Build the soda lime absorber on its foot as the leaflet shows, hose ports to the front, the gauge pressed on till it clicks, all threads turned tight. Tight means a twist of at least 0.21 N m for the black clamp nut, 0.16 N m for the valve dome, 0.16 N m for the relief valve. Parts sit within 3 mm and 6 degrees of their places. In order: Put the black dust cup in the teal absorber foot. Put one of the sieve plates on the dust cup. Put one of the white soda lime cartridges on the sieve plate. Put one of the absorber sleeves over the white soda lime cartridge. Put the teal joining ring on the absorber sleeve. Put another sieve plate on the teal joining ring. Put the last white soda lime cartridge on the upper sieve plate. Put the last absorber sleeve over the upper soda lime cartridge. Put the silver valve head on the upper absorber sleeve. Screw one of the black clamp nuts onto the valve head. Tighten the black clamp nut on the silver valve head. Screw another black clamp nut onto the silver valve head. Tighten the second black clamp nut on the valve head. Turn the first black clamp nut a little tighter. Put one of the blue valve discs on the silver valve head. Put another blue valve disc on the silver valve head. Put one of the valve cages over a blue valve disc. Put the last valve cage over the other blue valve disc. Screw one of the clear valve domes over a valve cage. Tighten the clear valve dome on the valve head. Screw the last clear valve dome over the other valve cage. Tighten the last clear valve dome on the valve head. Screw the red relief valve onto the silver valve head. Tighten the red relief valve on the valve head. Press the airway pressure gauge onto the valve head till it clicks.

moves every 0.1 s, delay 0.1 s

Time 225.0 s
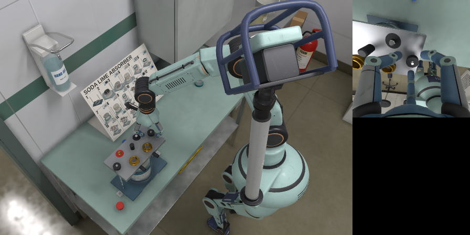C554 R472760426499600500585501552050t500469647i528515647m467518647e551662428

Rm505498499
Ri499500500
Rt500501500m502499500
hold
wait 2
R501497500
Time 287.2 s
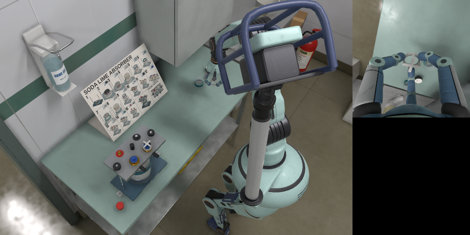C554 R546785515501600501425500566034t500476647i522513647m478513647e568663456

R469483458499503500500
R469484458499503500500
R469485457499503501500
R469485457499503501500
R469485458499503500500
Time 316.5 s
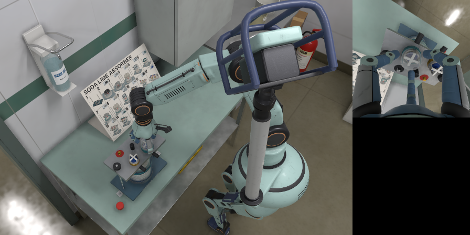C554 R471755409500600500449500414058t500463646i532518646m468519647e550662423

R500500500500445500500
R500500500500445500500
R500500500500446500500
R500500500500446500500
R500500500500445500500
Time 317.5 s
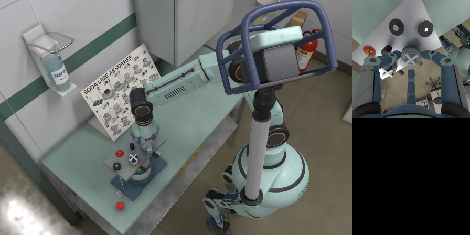C554 R471755409500600500600500490048t500468647i528516647m473516647e550662423

R500500500500499500500t500500499i495497500m501500500
Rt500508497i491495496m510494496
Rt500522491i475486487m526485486
Rt500533483i463478474m538478473
Rt500535481i460477470m541477469
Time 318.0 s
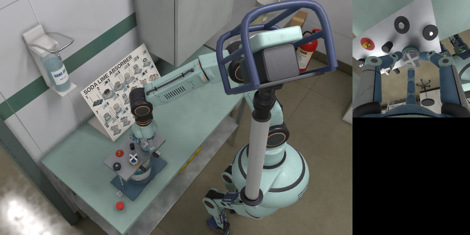C554 R471755409501600500600499493041t500471646i524514646m475514646e550662423

Rm540477470
R501499500500503501500
R501499500500522501500
R500499500500543500500
R500499500500553500500
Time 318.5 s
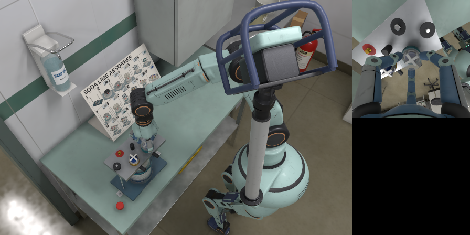C554 R471755409500600500592500462040t500472646i525514646m476515646e550662423

R500499500500555500500
R501499500500555500500
R501499500500555500500
R500499500500555500500
R500499500500554500500
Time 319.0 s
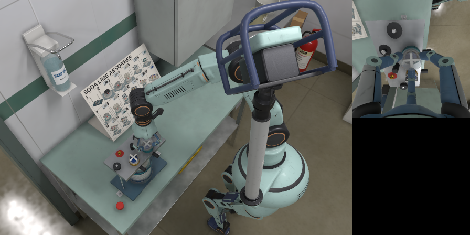C554 R471756409500600500514500401040t500472646i525514646m476515646e550662423

R501499500500554500500m539475470
R501499500500555500500
R500499500501554500500
R500499500501554500500
R501499500500555500500
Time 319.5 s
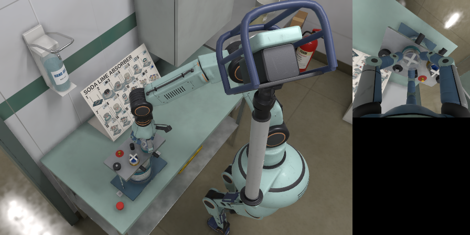C554 R471756409500600500422500437040t500471646i524514646m476514646e550662423

R501499500500555500500
R501499500500555500500
R501499500500555500500
R500499500500554500500
R500499500500554500500
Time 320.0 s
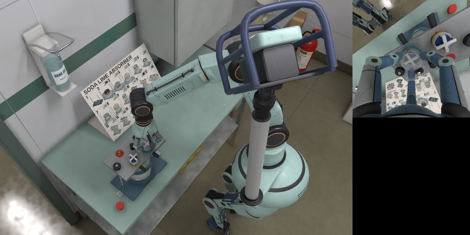C554 R471756409500600500406500535040t500472646i524514646m476515646e550662423

R501499500500554500500
R501499500500555500500
R501499500500555500500
R501499500500554500500
R500499500500554500500
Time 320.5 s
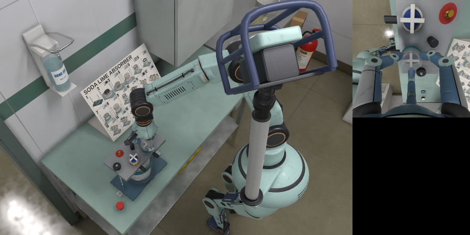C554 R471756409500600500482500598040t500472646i525514646m476515646e550662423

R500499500500555500500
R501499500500554500500
R501499500500554500500
R500499500500555500500
R500499500500551500500t500526488i468482480m531479480
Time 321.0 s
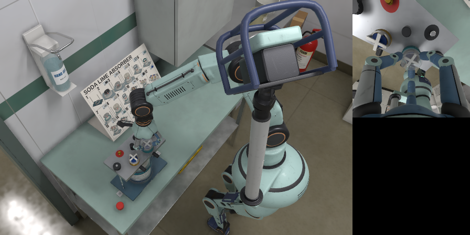C554 R471756409500600500575500566040t500472646i525514646m476515646e550662423

R501499500500532500500t500509497i488493495m512492495
Rt500499500i501500500m500501500
R500499500t500497500i502502500m498502500
R500499500500496500500t500496500i503503500m496502500
R500499500500477500500t500494500i506504500m493503500
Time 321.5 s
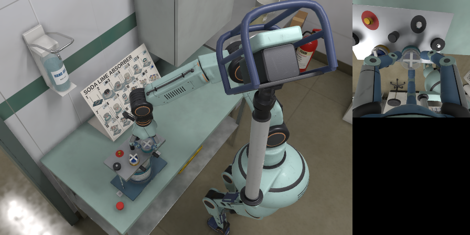C554 R471756409500600500590500544048t500467646i528516646m473516646e550662423

R500500500500456500500i505503500
R500500500500447500500t500498500
R500500500500446500500m499500500
R500500500500446500500
R500500500500446500500
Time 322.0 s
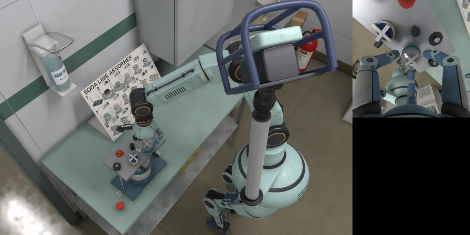C554 R471755409500600501517499598058t500463646i532519647m468518647e550662423

R500500500500446500500
R500500501500445500500
R500500501500446499500
R500500500500445499500
R500501499500445500500
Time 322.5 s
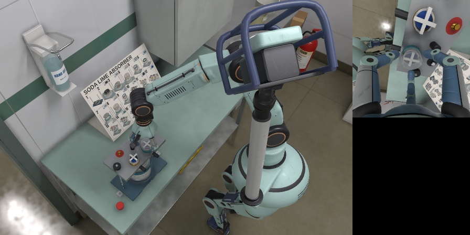C554 R471755409500600501424500565058t500463646i532519647m468518647e550662423

R500500500500446500500
R500500500500446500500
R500500500500446499500
R500500500500446499500
R500500500500445500500
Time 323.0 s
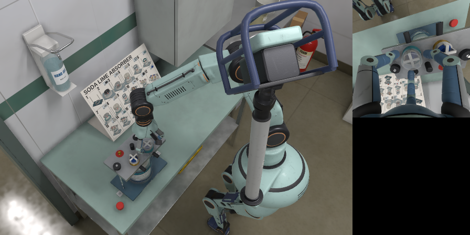C554 R471756409500600500405500468058t500463646i532519647m468518647e550662423

R500500500500446500500
R500500500500445500500
R500500500500446500500
R500500500500445500500
R500500500500446500500
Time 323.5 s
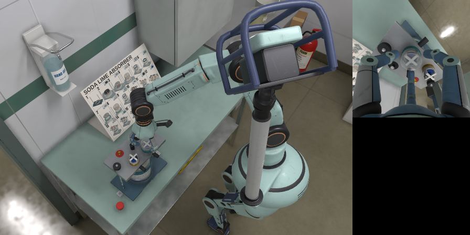C554 R471756409500600500479500402058t500463646i532519647m468518647e550662423

R500500500500446500500
R500500500500446500500
R500500500500446500500
R500500500500445500500
R500500500500446500500t500504500i496497500m504498500
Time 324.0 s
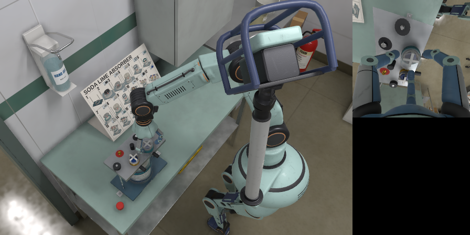C554 R471756409500600500573500432058t500463646i532519647m468518647e550662423

R500500500500446500500
R500500500500450500500t500504500i496498500m504498500
R500500500500468500500t500504500i496498500m504498500
Rt500504500i496498500m504498500
Rt500501500i496498500m504498500
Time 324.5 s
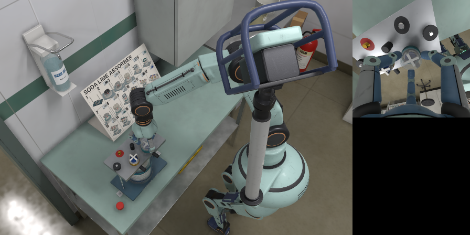C554 R471756409500600500600500495046t500469646i527515647m473516647e550662423

R500500500500500500500t500499500i496498500m500501500
Rt500513496i485491494m516491494
Rt500526489i470483483m531482483
Rt500535481i461477470m541476470
hold
R501499500500503500500t500533482
R501499500500523500500t500532483
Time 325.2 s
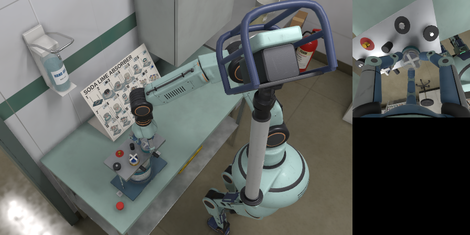C554 R471756409500600500600500494040t500472645i524514646m475515646e550662423

R501499499500544500500m539476471
R501499499501553500500
R501499499501554500500
R500499500500555500500
R500499500500555500500
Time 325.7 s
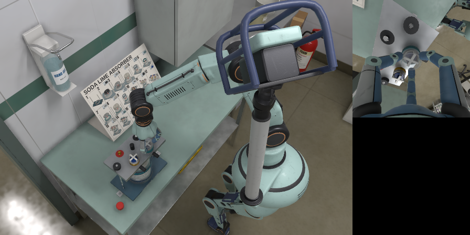C554 R471756409500600500561500421040t500471646i525513646m476515646e550662423

R501499499500554500500
R501499499500554500500
R500499499500555500500i461479472m538476472
R500499499500555500500
R500499499500554500500
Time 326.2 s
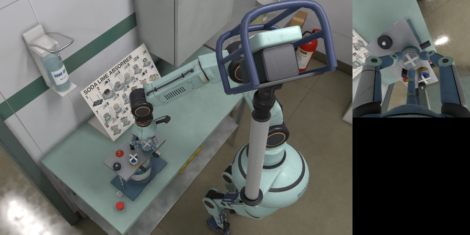C554 R471756409500600500464500407040t500471646i524513646m476515646e550662423

R500499499500555500500
R500499499500555500500
R500499500500555500500
R500499500500555500500m538475471
R500499500500554500500
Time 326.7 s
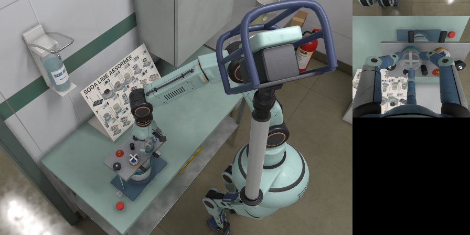C554 R471756409500600500401500485040t500471646i524514646m476515646e550662423

R500499500500554500500
R500499500500555500500
R500499500500555500500
R500499500500555500500
R500499500500555501500
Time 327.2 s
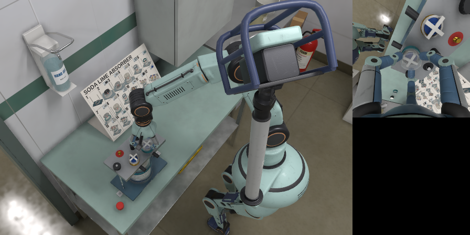C554 R471756409500600500436500577040t500471646i524514646m475514646e550662423

R500499500500555501500
R500499500500554500500
R500499500500554500500
R500499500500554500500
R501499500500555500500
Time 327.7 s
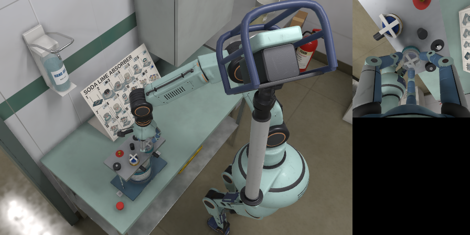C554 R471756409500600500533500594040t500471646i524514646m475514646e550662423

R501499500500555500500
R501499500500550500500t500525489i469483481m530480481
R500499500500532500500t500509497i488494496m511492496
Rt500499500i501501500m499500500
R500499500500502500500t500497500i502501500m498501500
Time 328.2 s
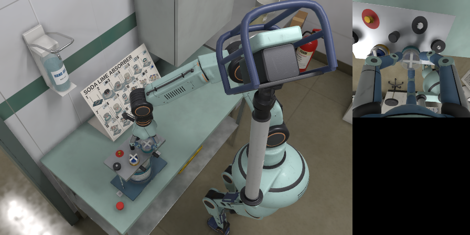C554 R471756410500600500591500542042t500470646i525514646m475515647e550662423

R500499500500496500500t500496500i504502500m496502500
R500500500500477500500t500493500i506504500m494503500
R500500500500456500500t500495500
R500500500500446500500t500498500i503502500
R500500500500446500500m499500500
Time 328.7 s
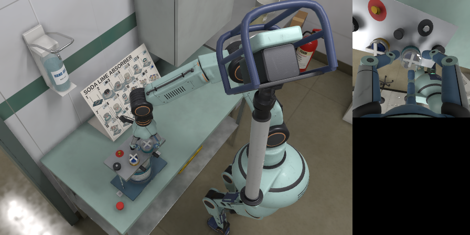C554 R471756410500600500564500577057t500463646i531518647m468518647e550662423

R501500500500446500500
R501500500500446500500
R500500500500445500500
R499501500500445500500
R499501500500446500500
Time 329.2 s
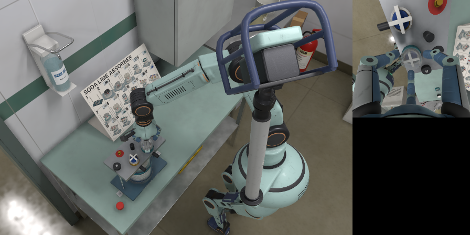C554 R471756409500600500467500594058t500463646i532518647m467518647e550662423

R500500500500446500500t500500501
R500500500500446500500
R500500500500446500500
R500500500500446499500
R500500500500445499500
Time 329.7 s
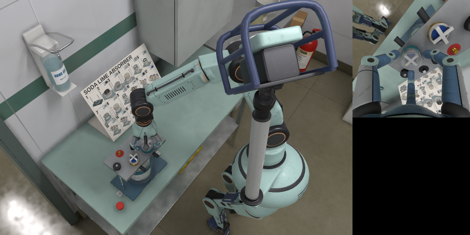C554 R471756409500600500402500520058t500463647i532518647m467518647e550662423

R500500500500446500500
R500500500500445500500
R500500500500446500500
R500500499500446500500
R500500500500445500500
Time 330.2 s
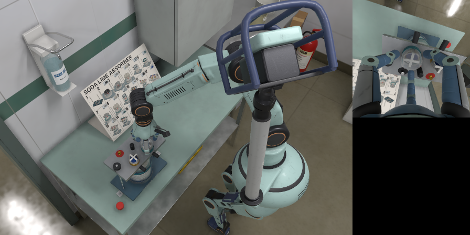C554 R471756409500600500433500426058t500463647i532518647m467518647e550662423

R500500500500446500500
R500500500500446500500
R500500500500446500500
R500500500500445500500
R500500500500445500500
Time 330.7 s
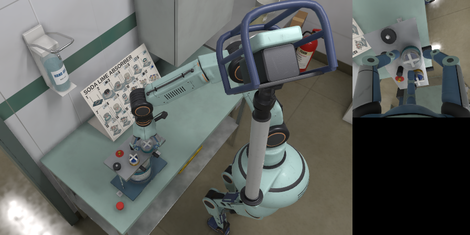C554 R471756409500600500530500404058t500463647i532518647m467518647e550662423

R500500500500446500500
R500501500500446500500t500506500i496497500m505498500
R500501500500446500500
R500500500500449500500t500506500i496498500m505498500
R500499500500469500500t500506500i496498500m505497500
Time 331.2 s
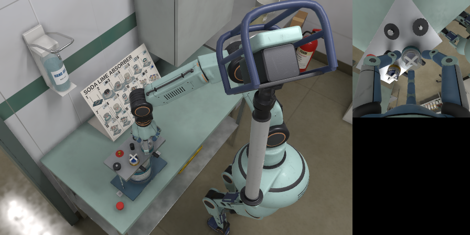C554 R471756409500600500597500476049t500468647i529516646m471517647e550662423

Rt500503500i496498500m504497500
R501500499500499500500t500501499i496498500m501500500
Rt500509497i492495497m509495497
Rt500523490i476486488m525486487
R500500500t500534482i463479475m538478474
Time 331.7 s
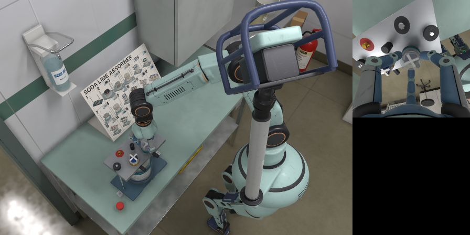C554 R471756409500600500600500494043t500470647i526514646m474515647e550662423

Rt500536480i460478471m540477471
hold
R501499500500503500500
R501499500500522500500
R501499500500543500500m538476471
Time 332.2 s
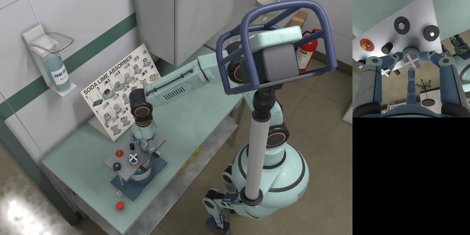C554 R471756409500600500599500487040t500472646i525514646m476515646e550662423

R501499500500553500500
R501499500500556500500
R501499500500555500500
R501499500500554500500
R501499500500555500500
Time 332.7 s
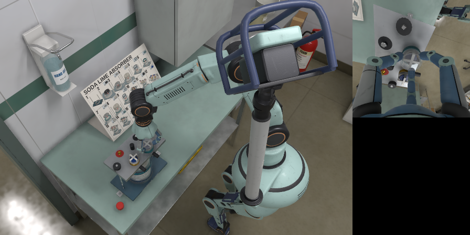C554 R471757409500600500544500410040t500472646i525514646m476515646e550662423

R501499500501555500500
R501499499500555500500
R500499499500554500500
R500499500500554500500
R500499500500555500500
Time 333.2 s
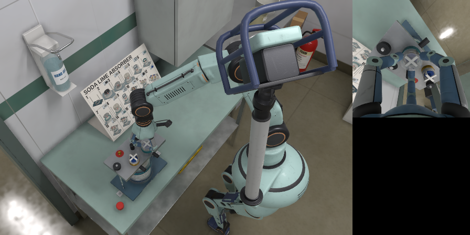C554 R471757409500600500445500416040t500472646i525514646m476515646e550662423

R500499500500555500500
R500499500500554500500
R500499500500554500500
R500499500500555500500
R500499500500554500500
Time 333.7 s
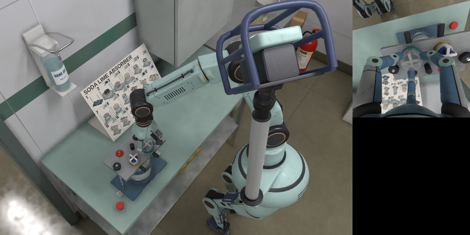C554 R471757409500600500400500505040t500472646i525514646m476515646e550662423

R500499500500554500500
R500499500500554500500
R500499500500554500500m538475471
R500499500500555500500
R500499500500554500500
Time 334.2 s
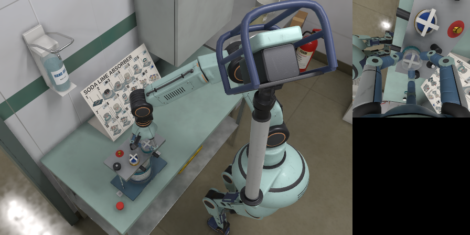C554 R471757409500600500453500588040t500472646i525514646m476515646e550662423

R500499500500555500500
R501499500500555500500
R500499500500554500500
R500499500500551500500m536473472
R500500500500487500500
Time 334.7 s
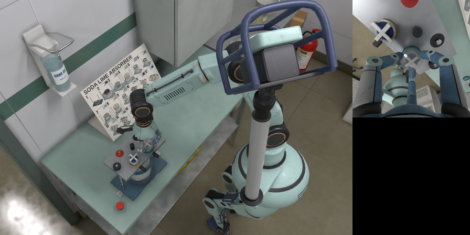C554 R471757409500600500550500586040t500472646i528509646m480519645e550662423

Rt500534481i454488471m528465473
hold
Ri459483472m535470471
hold
R502500500500501500500
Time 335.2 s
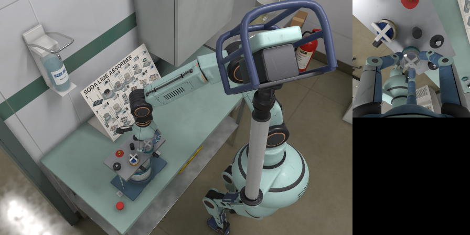C554 R470757409500600500531500595040t500472646i525512646m476516646e549663423

R502500500500507500500
R502500500500513500500i459484472m535469470
R502500500500515500500
R500500500500496500500i458485471m534467470
hold
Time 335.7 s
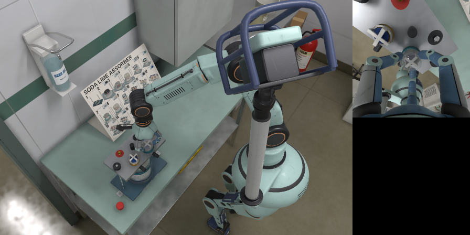C554 R470757409500600500540500592040t500472646i525511645m476516646e549663423

Ri458486472
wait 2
Rt500524490i473487485m528478483
Rt500506498i493497498m507494498
Rt500498500i501501500m499500500
Rt500497500i502502500m497501500
Rt500494500i505504500m495502500
R501500500t500492500i507506500m493503500
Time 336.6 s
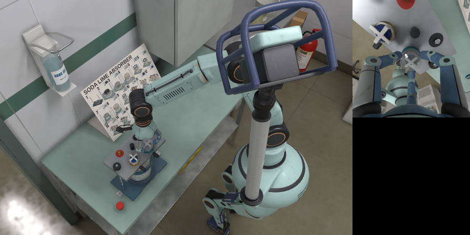C554 R471757409500600500537500593048t500468646i527514646m472517646e549663423

Rt500494500m495502500
Rm498501500
R500497500
R500489500
R500482500t500498500i501501500m498501500
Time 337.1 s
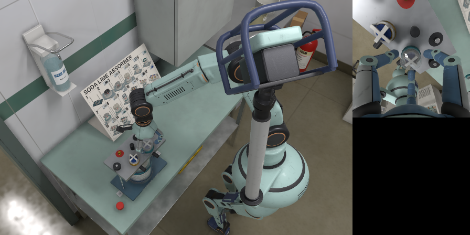C554 R471755409500600500537500593060t500462646i533519646m467519647e550662423

R501481502500499500500
R503483505500496500500
R506489511500491500500
R510496517501487500500
R515502524501483501500
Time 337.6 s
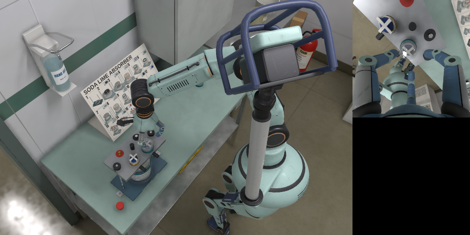C554 R473748414500600500525500597064t500460646i534520646m465520646e555660425

R519507531501479501500
R523512537501475501500
R525516541502471501500
R526517542503468501500
R526518542503465500500
